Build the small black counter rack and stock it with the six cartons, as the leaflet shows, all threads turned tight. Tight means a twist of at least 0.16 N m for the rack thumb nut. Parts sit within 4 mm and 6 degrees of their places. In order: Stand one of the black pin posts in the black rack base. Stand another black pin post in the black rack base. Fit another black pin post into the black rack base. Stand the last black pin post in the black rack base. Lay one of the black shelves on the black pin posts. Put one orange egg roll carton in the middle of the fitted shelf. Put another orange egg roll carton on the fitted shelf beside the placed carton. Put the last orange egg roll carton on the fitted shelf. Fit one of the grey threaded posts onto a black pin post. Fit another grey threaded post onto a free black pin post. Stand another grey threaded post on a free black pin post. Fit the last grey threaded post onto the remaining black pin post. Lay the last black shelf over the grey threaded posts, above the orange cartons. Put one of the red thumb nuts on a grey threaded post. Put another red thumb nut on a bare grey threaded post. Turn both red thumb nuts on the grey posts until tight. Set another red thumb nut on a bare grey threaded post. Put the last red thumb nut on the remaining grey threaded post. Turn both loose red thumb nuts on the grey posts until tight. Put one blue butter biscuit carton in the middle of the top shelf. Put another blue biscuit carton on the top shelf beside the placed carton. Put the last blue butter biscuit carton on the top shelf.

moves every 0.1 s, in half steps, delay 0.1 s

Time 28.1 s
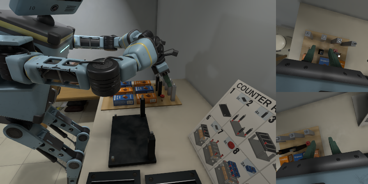C528 R539584422542591503510499400044e474544356 L535583472542591504508501400043e452548517

hold
hold
hold
hold
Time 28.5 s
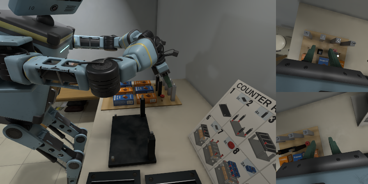C528 R539584422542591503510499400044e474544356 L535583472542591504508501400043e452548517

hold
hold
L497530503499498498509
L495560504
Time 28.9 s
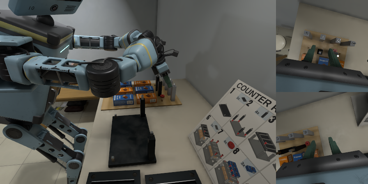C528 R539584422542591503510499400044e474544356 L535585472543590504508501400052e452549517

L498580504
L501582502
L500578500
L500562500
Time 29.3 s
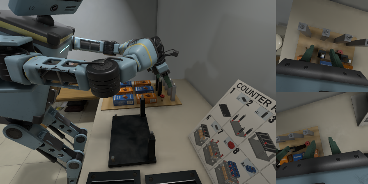C528 R539584422542591503510499400044e474544356 L534603473543590504509500400052e450559517

L500536500
hold
L500500500
hold
L500500500500500500460
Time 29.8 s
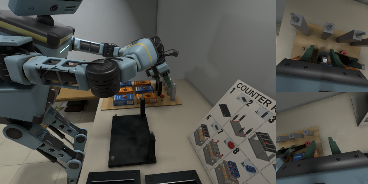C528 R539584422542591503510499400044e474544356 L534608473543590504509500400052e449561517

L500500500500500500460
L500500500500500500460
L500500500500500500466
hold
